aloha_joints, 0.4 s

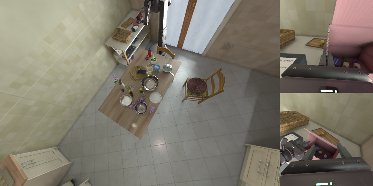R joints -16 32 -25 122 -2 -24 0, 483 -78 259, 82 45 -35, 56 -75 35, 74. L joints 9 9 -62 65 61 -8 30, 548 84 107, 98 12 -16, 11 -99 -2, 2. Torso joints 911. Base. Camera -1161 1734 1544, 34 -18 -92, -77 -61 -16
[0.157, 0.154, -1.087, 1.130, 1.063, -0.132, 0.530, 0.02, -0.285, 0.557, -0.431, 2.137, -0.027, -0.418, -0.008, 0.67, 0.911, 0.000, 0.000, 0.000]

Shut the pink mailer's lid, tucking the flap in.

[0.157, 0.157, -1.084, 1.138, 1.055, -0.146, 0.526, 0.00, 0.019, 0.573, -0.450, 2.117, -0.413, -0.632, 0.115, 0.67, 0.910, 0.000, 0.000, 0.000]
